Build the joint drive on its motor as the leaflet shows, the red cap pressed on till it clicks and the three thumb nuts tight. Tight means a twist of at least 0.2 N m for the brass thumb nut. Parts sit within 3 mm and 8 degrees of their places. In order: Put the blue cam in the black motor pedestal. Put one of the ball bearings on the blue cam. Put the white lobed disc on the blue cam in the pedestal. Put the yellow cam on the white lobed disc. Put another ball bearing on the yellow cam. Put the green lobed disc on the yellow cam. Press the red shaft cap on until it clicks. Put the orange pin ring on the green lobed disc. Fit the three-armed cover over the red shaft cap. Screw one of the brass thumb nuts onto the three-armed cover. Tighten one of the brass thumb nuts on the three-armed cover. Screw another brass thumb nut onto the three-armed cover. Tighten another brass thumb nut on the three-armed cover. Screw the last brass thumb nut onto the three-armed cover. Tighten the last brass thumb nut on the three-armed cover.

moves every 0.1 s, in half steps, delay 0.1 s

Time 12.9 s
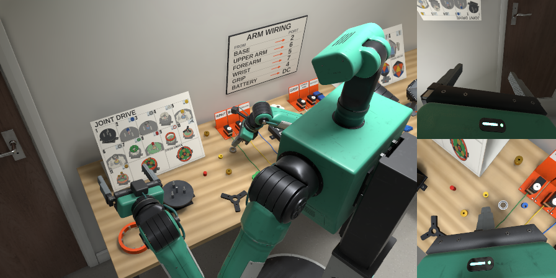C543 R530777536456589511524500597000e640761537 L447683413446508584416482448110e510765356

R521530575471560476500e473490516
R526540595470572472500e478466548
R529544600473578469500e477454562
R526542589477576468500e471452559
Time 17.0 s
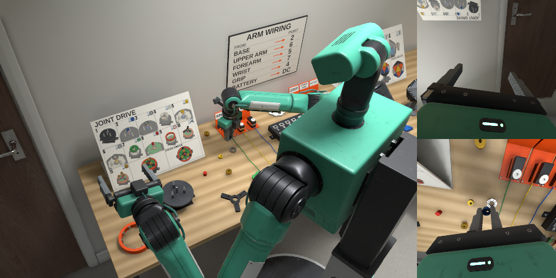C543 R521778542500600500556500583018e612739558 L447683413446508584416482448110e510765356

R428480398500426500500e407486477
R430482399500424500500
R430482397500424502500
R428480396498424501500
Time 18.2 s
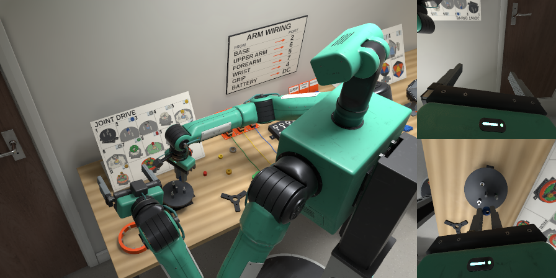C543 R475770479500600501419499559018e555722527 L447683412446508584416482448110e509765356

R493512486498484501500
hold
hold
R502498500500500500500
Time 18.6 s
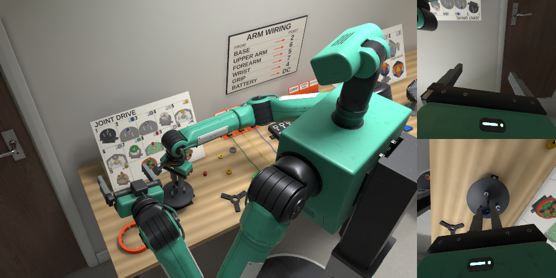C543 R474772477500600500415500553018e554722525 L447683413446508584416482448110e509765356

hold
R502500500
R499504498
R495510497
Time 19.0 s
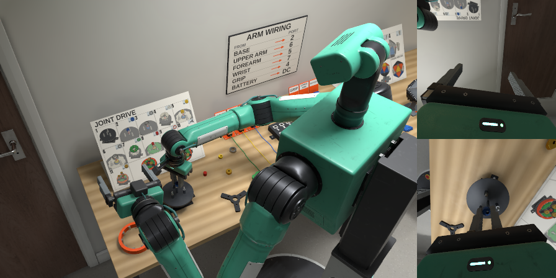C543 R474773477500600501415500552018e554722524 L447683413446507584416482448110e509765356

hold
R500500498500502502500
R502498500
hold
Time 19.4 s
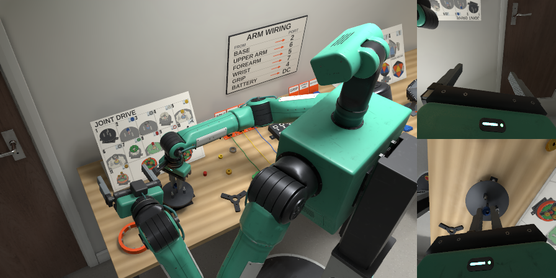C543 R473774476499600500415499553018e554722524 L447683413446507584416482448110e509765356

R504498501
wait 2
R502500500
R502504500
R502506499
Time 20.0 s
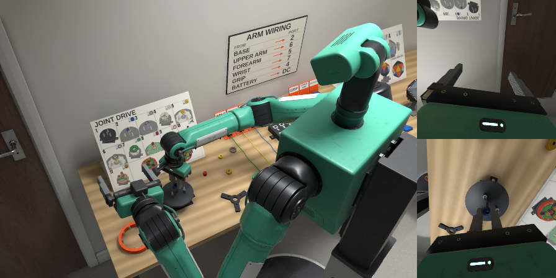C543 R473775476499600500415499553018e554722524 L447683413446507584416482448110e509765356

R504506499
R504506501
R502504500
R502504500
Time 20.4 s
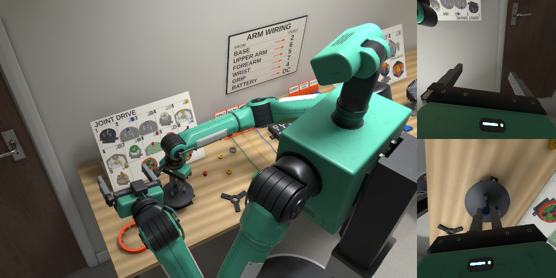C543 R473776476499600500415499553018e554723523 L447683413446507584416482448110e509765356

R502506500
R502510499
R502498500
hold
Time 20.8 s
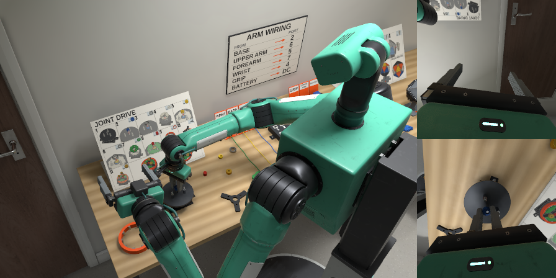C543 R473777477500600500415499553018e554723523 L447683413446508584416482448110e509765356

R502492499
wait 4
R502498499
R502498499500500500500
R502500499
R500502498
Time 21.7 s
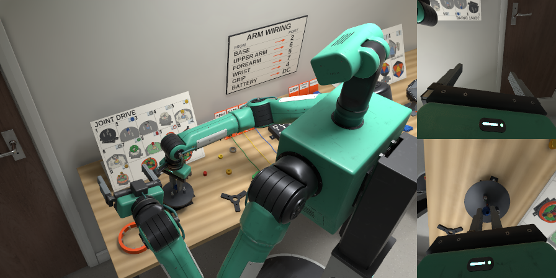C543 R473777477500600501415499553018e554723523 L447683413446507584416482448110e509765356

R502504499
R502504499
R502508499
R502510499
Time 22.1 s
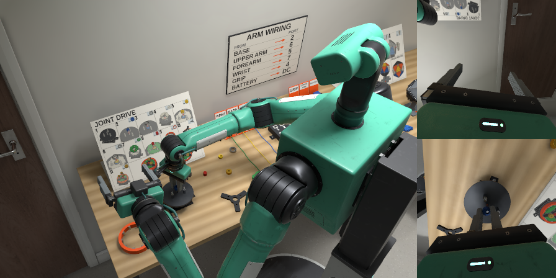C543 R473778477500600501415499553018e554724523 L447683413446508584416482448110e509765356

R502510499
R502510499
R502510499
R502510499
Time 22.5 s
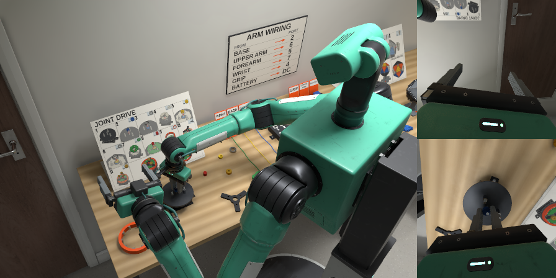C543 R473781477500600501415499553018e554724522 L447683413446508584416482448110e509765356

R502510499
R502510499
R502510499
R502510499
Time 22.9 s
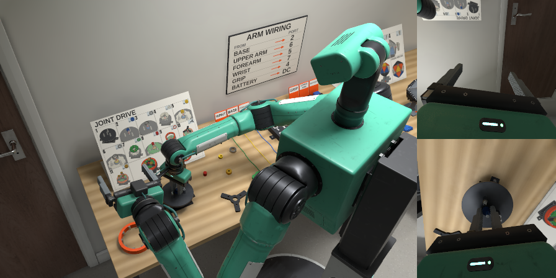C543 R473783477500600501415499553018e554725522 L447683413446508584416482448110e509765356

R502508499
hold
hold
R502498499500500500510
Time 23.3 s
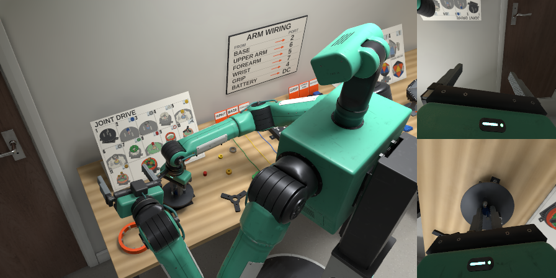C543 R473784477500600501415499553018e555726522 L447683413446508584416482448110e509765356

R502498499500500500508
hold
hold
hold
hold
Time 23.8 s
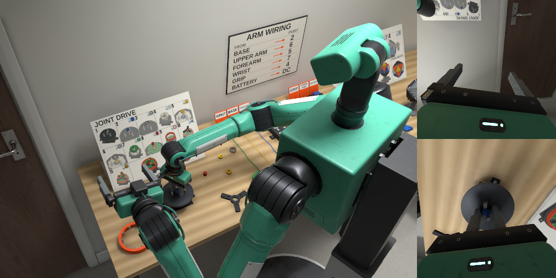C543 R473784476500600501415500553028e554726522 L447683413446508584416482448110e509765356

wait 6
R504498501
hold
hold
R502470500500500500524
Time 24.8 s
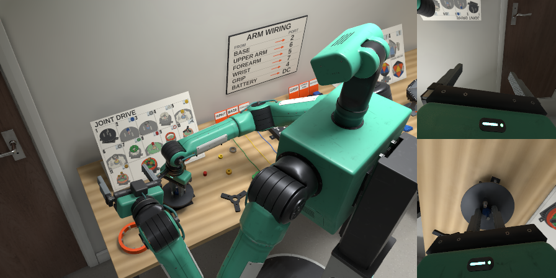C543 R473784476500600501415499553026e555726522 L447683413446507584416482448110e509765356

R507444506500502500500
R526440529501510502500
R548452557501522504500e540502563
R575462598507538506500e568514586
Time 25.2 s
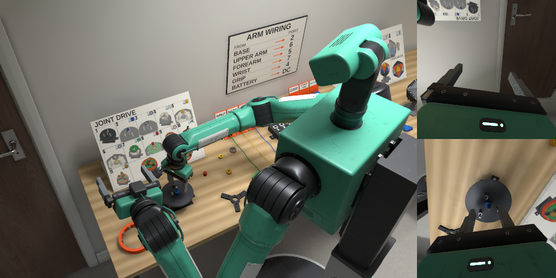C543 R474776476497600497417499556051e557725528 L445684411446508584416483448110e509765355

R514494503500500502500 B500500500
hold
hold
hold
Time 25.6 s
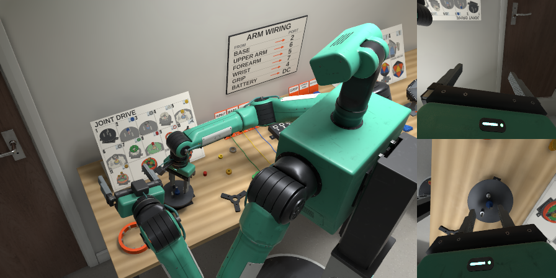C543 R475776476496600494416499554051e558725528 L447683412446508584417482448110e510765356

L501500496
hold
R507496506
R505496503
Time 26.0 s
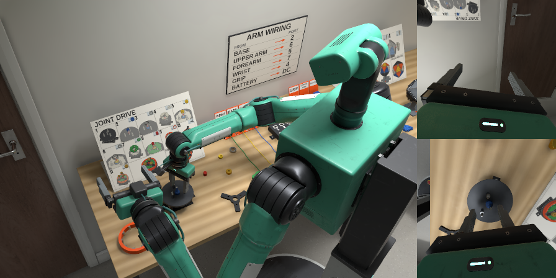C543 R475776476496600496416499554051e557725528 L447683412446508584417482448110e510765356

R503498503502504499503
R501498502
R500500502502504499496
R500490500
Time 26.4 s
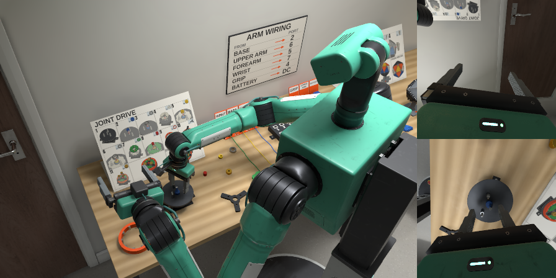C543 R475776476497600496417500556050e557725527 L447683412446507584417482448110e510765356

R500474498
R513468513503510503500
R534476537503524505500
R556490567503538505500
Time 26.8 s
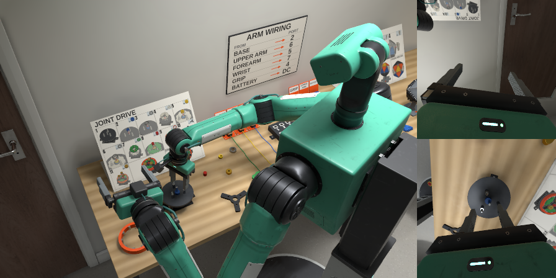C543 R478771480495600498422497563050e559724531 L447684412446507584417482448110e510765356

R573502590503546505500e575528572
R581510600504552507500e591534574
R583512598504556509500e599532567
R583514598502558511500e607530561
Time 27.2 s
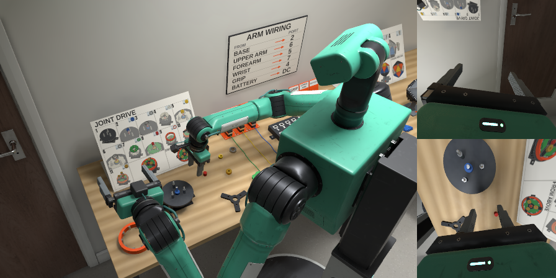C543 R494773501489599504452491588050e578730548 L447683412446507584417482448110e510765355

R583516600501560513500e610528554
R585516601501562513500
R585516601501562515500
R581518600499560514500
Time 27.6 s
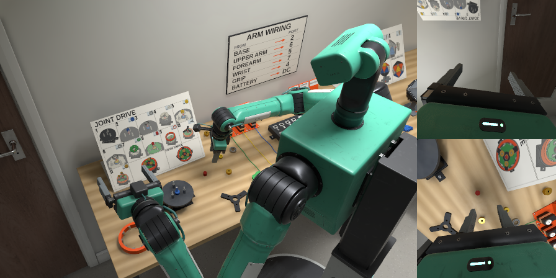C543 R512776523482598511499489599050e605736558 L447683412446507584417482448110e510765355

R581524600496558516500
R574534592496554516500
R567546580497548514500
R550550557497542514500
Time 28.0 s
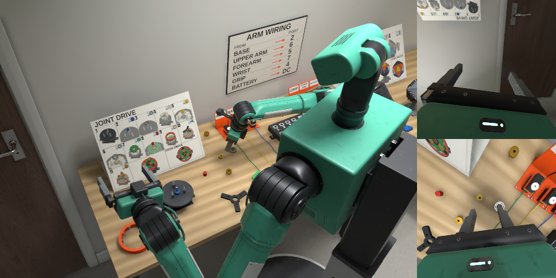C543 R528784543477596516540494592050e630738562 L447683412446507584417482448110e510765355

R527548531497536514500
R511534513500524508500
R505514503501510502500
hold
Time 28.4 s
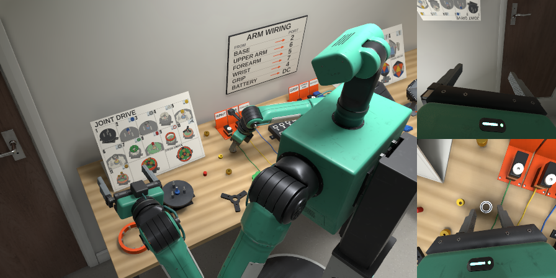C543 R532792548474594520557498582050e637741559 L447683412446508584417482448110e510765355

hold
R500498500
R498510501498500501500
R495522503
R498524501
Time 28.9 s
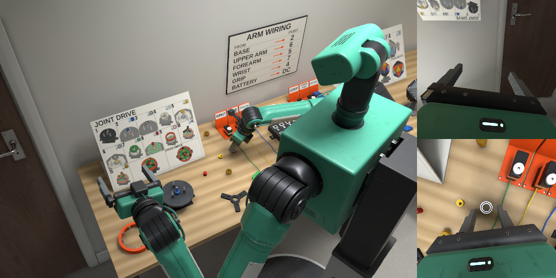C543 R532794548473595519557500582050e637742558 L447683412446507584417482448110e510765355

R500518500
R502512499
R502508499
hold
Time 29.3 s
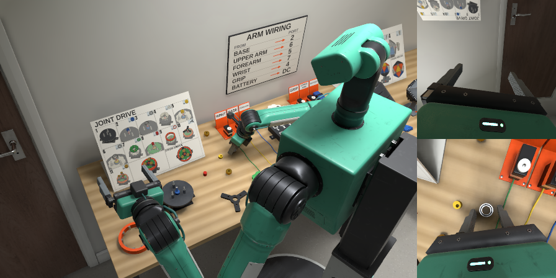C543 R531797548473595519557499582050e637743557 L447683412446508584417482448110e510765355

R502500500
hold
hold
R500498498500500502460
R500498498500500502460
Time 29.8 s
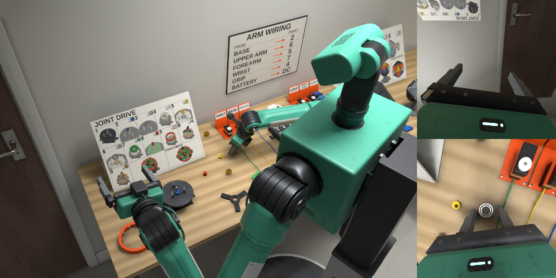C543 R531798549473594519557500582050e637743557 L447683412446508584417482448110e510765355

R502500500500500500460
R502500500500500500490
R502500499500500500490
R502500499500500500490
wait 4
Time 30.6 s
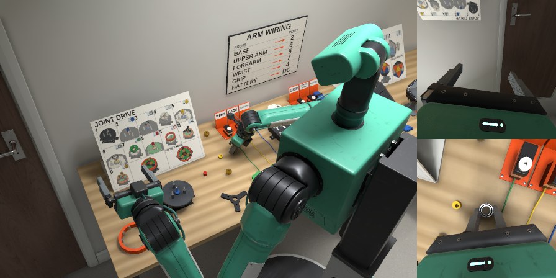C543 R531798548473594519557500582031e637743557 L447683412446507584417482448110e510765355

R499476498500496500500
R494448490500494500500
R477428470500490500500
R457424446500486500500
R440436424500484500500
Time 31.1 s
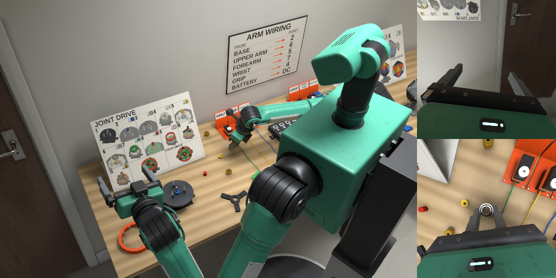C543 R526784542471594516550500587031e630741559 L447683412446507584417482448110e510765355

R431454413500484500500
R426466406500482500500
R425474404502480500500
R425478404501478502500
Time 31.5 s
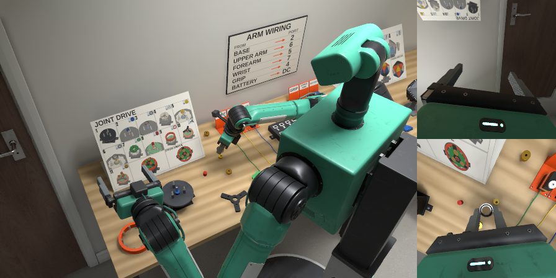C543 R512777524470595513540500592031e609743554 L447683412446508584417482448110e509765355

R425478404500478502500
R426480406500480502500
R427480404500480500500
R425480404500480502500
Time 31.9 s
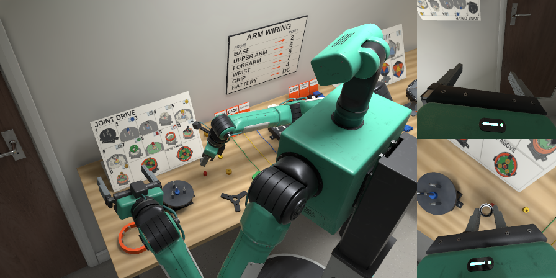C543 R492773501468594508523499597031e587742544 L447683412446508584417482448110e509765355

R425482404500480502500
R431486411500482502500
R441494422500484502500
R457506446498488501500
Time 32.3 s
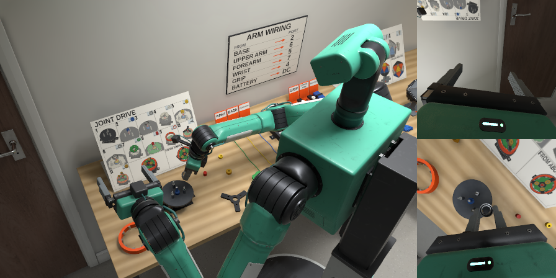C543 R478770483467594504510499599031e569738531 L447683412446508584417482448110e509765355

R477516470498492500500
R493512488500496502500
hold
hold
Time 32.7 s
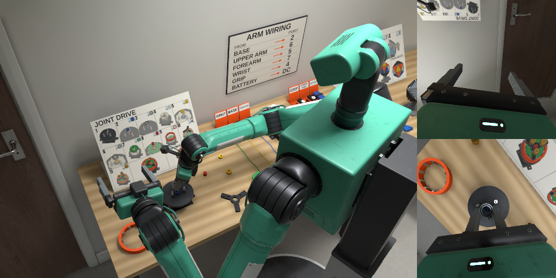C543 R473773477466594502505500600031e567738528 L447683412446508584417482448110e509765355

hold
R504500501
R504504501
R504506501
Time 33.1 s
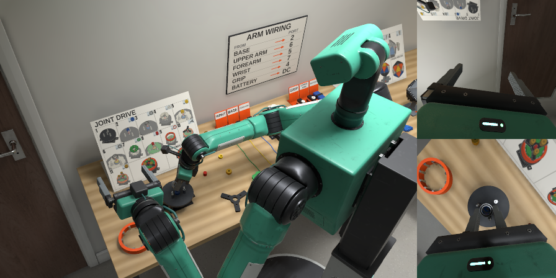C543 R473773477466594502505500600031e567738528 L447683412446507584417482448110e509765355

R504506501
R504508501
R502510500
R502510500
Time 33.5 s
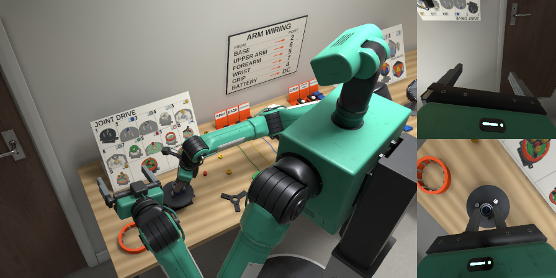C543 R473776477466594502505500600031e568739528 L447683412446507584417482448110e509765355

R502508499502498500500
R504508499
R502508500500500500500
R502510500
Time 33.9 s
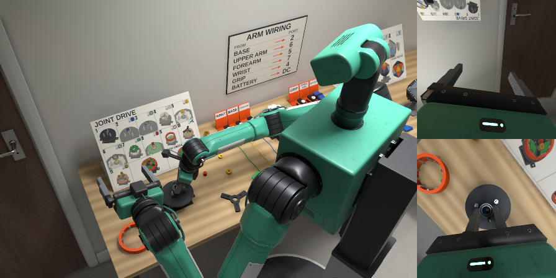C543 R473778477466594502504499600031e568740527 L447683412446507584417482448110e509765355

R502508500
R502508500
R504508501
R504506499
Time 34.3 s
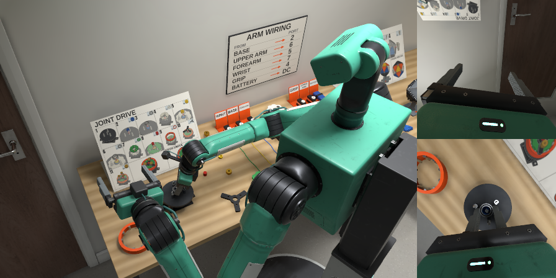C543 R473781477466594502504499600031e569740527 L447683412446508584417482448110e509765355

R502504500
R502504500
R502506499
R504510499e502508490
